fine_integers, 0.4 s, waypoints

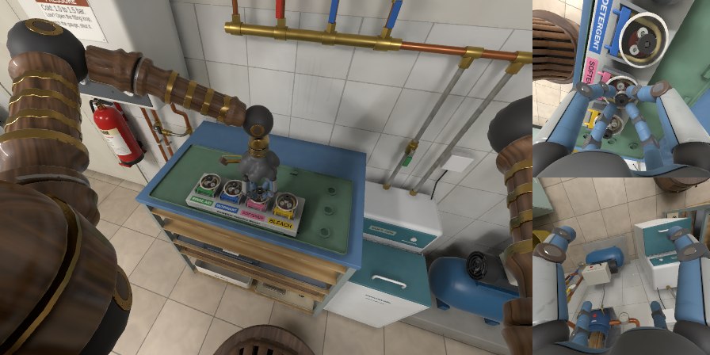R 516 -705 259, 0 0 -100, 84 54 0, 195, tips 0 -110 179, 109 0 179, 0 109 179, -109 0 179. L 565 200 93, 0 0 -100, 42 91 0, 32, tips 0 26 179, 25 0 179, 0 -26 178, -25 0 179. Base. Camera 112 24 710, 63 21 -75, 32 -95 0
51634,-70531,25923,-15029,-27566,19,19540,0,-10960,17892,10939,2,17899,2,10943,17897,-10939,2,17899,56536,20015,9295,-6691,-30659,-31,3189,0,2565,17854,2527,-33,17860,6,-2584,17844,-2535,-1,17879,0,0,0

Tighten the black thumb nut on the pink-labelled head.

51646,-70522,25920,-15031,-27568,29,19540,0,-10955,17894,10935,2,17900,2,10935,17900,-10935,2,17900,56517,20036,9231,-583,-31374,-13,3176,0,2576,17854,2505,-33,17866,7,-2597,17841,-2572,-1,17896,6,3,-2
